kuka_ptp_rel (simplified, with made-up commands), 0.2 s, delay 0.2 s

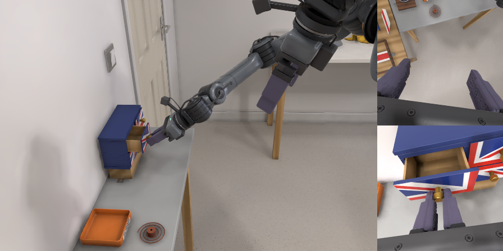R joints 32 54 -48 86 -8 -53 -94, 650 -473 149, 71 -40 -58, -49 -87 0, 15. L joints 135 24 -113 86 -64 41 -74, 550 67 545, 15 -34 -93, -83 -55 7, 94. Torso joints 760. Base. Camera 904 517 819, -32 -79 -52, -92 40 -5

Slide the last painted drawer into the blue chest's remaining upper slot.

R: PTP_REL {A1 2.21, A2 -1.76, A3 -0.02, A4 -4.63, A5 -0.69, A6 2.28, A7 -1.25}
R: GRIP(0.0)
